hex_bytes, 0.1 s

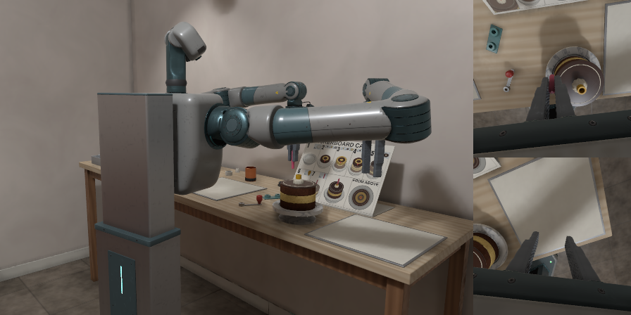R 434 249 1234, 0 100 0, 26 0 -97, 52. L 222 254 1512, 0 100 1, 70 0 -72, 11. Base. Camera 475, 0 17 99, 100 -1 0

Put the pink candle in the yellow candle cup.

80080080080080080098C7618D07D0800800800F25800800800
